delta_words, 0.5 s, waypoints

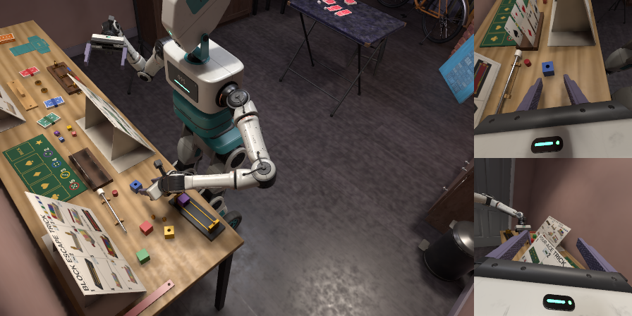R -474 822 1168, 13 7 -99, -98 -13 -13, 128. L -268 1125 782, -54 72 43, 61 -1 79, 56. Base. Camera 1192, 6 76 65, 100 -8 0

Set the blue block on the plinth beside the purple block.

R away 1 L left 32 down 7 away 10 ccw 1 tipleft 1 B500500500
